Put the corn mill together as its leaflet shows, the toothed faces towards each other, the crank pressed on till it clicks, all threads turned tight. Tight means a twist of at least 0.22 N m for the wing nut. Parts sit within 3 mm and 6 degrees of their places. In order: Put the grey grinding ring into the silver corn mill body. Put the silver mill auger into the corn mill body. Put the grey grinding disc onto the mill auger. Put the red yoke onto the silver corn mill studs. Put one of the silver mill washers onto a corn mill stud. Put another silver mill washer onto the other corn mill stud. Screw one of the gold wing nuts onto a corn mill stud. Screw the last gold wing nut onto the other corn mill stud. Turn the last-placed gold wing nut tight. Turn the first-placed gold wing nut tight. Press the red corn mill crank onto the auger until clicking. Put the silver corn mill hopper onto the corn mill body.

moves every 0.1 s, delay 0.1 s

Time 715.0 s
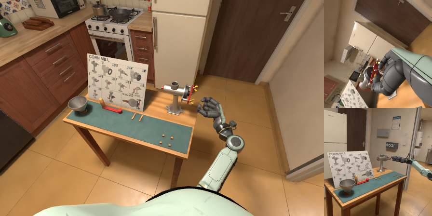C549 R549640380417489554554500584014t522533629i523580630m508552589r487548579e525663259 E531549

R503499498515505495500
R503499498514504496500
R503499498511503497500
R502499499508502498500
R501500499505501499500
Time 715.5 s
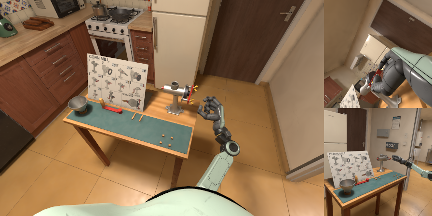C549 R551639379419482556559477577014t522533629i523580630m508552589r487548579e524663259 E531549

hold
R500500500
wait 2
Rt504502501i500504502m499500502
Rt530517502i499521510m499503521r500499508
Rt551538494i503560506m497534553r498510539
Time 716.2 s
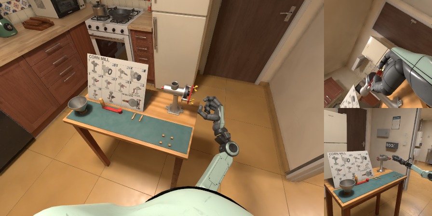C549 R551639379419482556559476577013t531537631i523587635m508552595r487548581e524663259 E531549

Rt552558477i510579487m497595551r494559563
Rt526566463i509560480m499618515r492611537
Rt493557464i508528483m501595477r493608499
Rt485535476i504510491
Rt490513490i501500500m500512489
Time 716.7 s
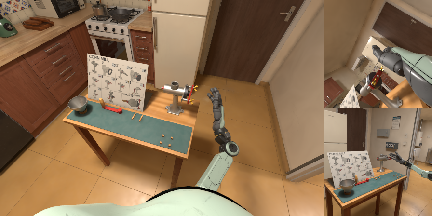C549 R551639379419482556559476577034t573621590i533667621m506680626r478664626e524663259 E531549

Rt498492506i493475520m499478515r501494505
Rt495473516i489435534m499414524r503449521
Rt482457516i491405526m502380484r507397500
Rt466448503i497420509m503404448r508397455
Rt467457494i500457498m504458446r505439437
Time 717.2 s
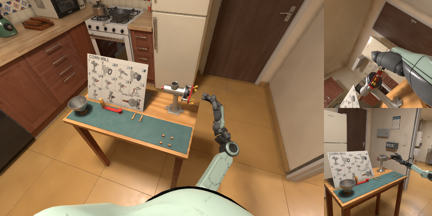C549 R551639379419482556559476577000t552582605i522577653m506560616r484564624e524663259 E531549

Rt476472492
Rt490489497i500497499m500499493
Rt496498498m500500497r500500496
R497500501t498499498i501495499
R492499503t498499498i501496499
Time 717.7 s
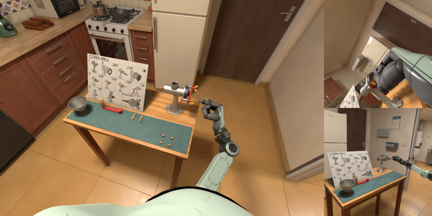C549 R551639379419482556559476577000t529554598i523561650m508553590r486549580e524663259 E531549

R486499505
R482500506t499499499
R483500505
R488500504
R494500502
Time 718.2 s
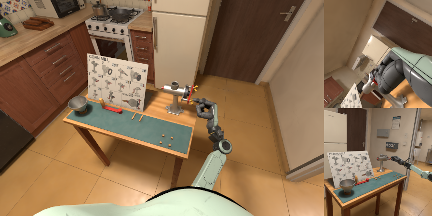C549 R543639382419482556559476577000t527553597i523558649m508553589r486549580e521664258 E531549

R498500501
R499500500501500500500
hold
R500500500
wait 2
R502500504
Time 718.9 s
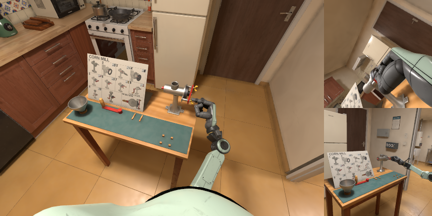C549 R542639382419481556559475577000t527553597i523558649m508553589r486549580e521664258 E531549

R503500509499500500500
R503503511
R503507511
R503510508
R502513504
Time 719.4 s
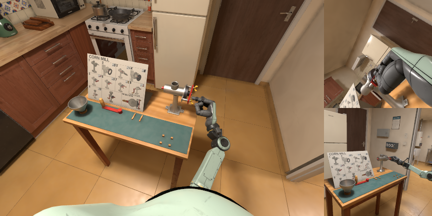C549 R543641387419481556559475577000t527553597i524557649m508553589r486549580e523663262 E531549

R500514500
R499514496
R497512491i499499500
R496507488
R496501487i500497499
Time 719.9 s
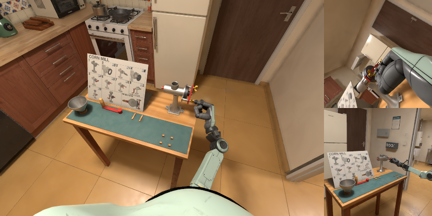C549 R543648385420482556559476577000t527553597i523560650m508553589r486549580e522663259 E531549

R496496487i500497499
R496492489i500497499
R497488491i500496499
R498484496i500496499
R500481500i500496499
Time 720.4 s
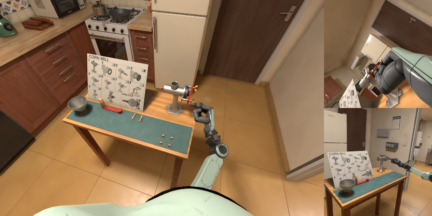C549 R541645379420482557560476577000t527553597i523559649m508553589r486549580e519665255 E531549

R501485506
R503491511
R504496513i499501500
R505500513
R504505512i499502501
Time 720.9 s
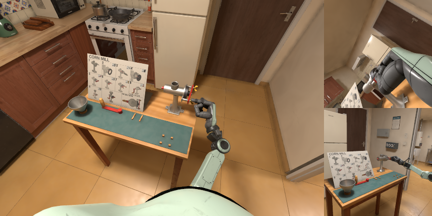C549 R542639384419481556559476577000t527552597i524554648m508553589r486549580e522663260 E531549

R503510510
R502513507i499503501
R501515503i499505502
R499515498
R498513493i499502501
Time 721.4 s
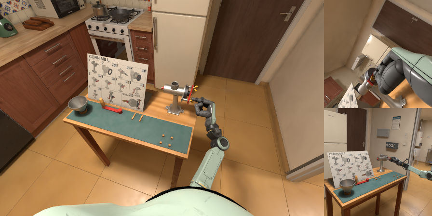C549 R544645387419481556559476577000t527552597i523558649m508553589r486549580e523663262 E531549

R496509489i500501500
R495504487i500499500
R496499487i501495499
R496494488i501495499
R497490490i501493498
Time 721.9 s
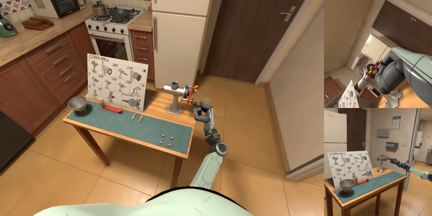C549 R542647382420482557560476577000t527552597i522563651m508553589r486549580e520664256 E531549

R497485493i501494498
R499481498
R501482503
R503489509i500499500
R504494513
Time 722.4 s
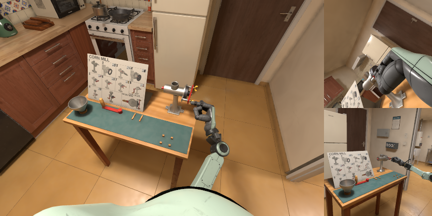C549 R541640381419482556559476577000t527552597i524554647m508553589r486549580e520664257 E531549

R504498513i499502501
R504502513i499504501
R503508511i499504501
R503512509
R502515504i499504502
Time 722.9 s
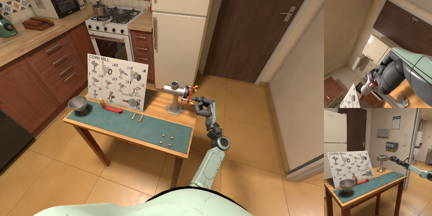C549 R543641387419481556559475577000t527552597i524554647m508553589r486549580e523663263 E531549

R500515500i499503501
R498513495i500502501
R497511491
R496506488i500501500
R495501486
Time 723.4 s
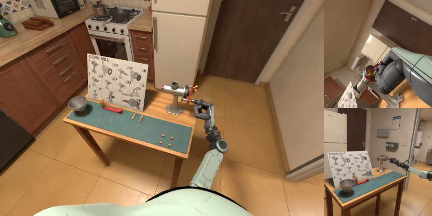C549 R543648385420482556559476577000t527552597i523562650m508553589r486549580e522663260 E531549

R496496487i500497499
R496492489
R497487493
R498484496i500499499
R500485501i500499500
